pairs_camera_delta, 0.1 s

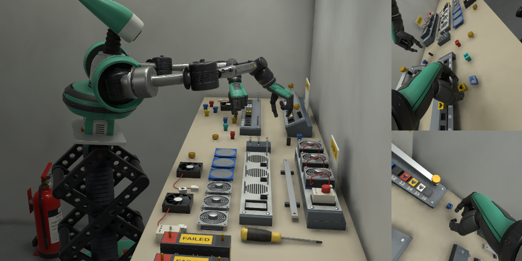R 343 -65 1921, 1 95 32, 100 1 -8, 17, tips 15 24 125, 15 69 125, 6 44 74, -10 40 66, -21 39 59. L 174 -78 2176, 1 95 31, -18 -30 94, 17, tips 15 -24 124, 15 -70 126, 6 -43 74, -10 -40 66, -21 -39 59. Base. Camera 1509, -1 -95 -31

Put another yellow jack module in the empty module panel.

R: position x=+0 y=+0 z=+0 grip=+1 thumb thumb_x=+0 thumb_y=+0 thumb_z=+0 index index_x=+0 index_y=+0 index_z=+0 middle middle_x=+0 middle_y=+0 middle_z=+0 ring ring_x=+0 ring_y=+0 ring_z=+0 little little_x=+0 little_y=+0 little_z=+0 | L: position x=+0 y=+12 z=+4 rotation rx=-0.1 ry=+0.2 rz=+0.0 grip=-1 thumb thumb_x=+0 thumb_y=+0 thumb_z=+0 index index_x=+0 index_y=+0 index_z=+0 middle middle_x=+0 middle_y=+0 middle_z=+0 ring ring_x=+0 ring_y=+0 ring_z=-1 little little_x=+0 little_y=+0 little_z=+0 | base forward=+0 left=+0 turn_left=+0.0
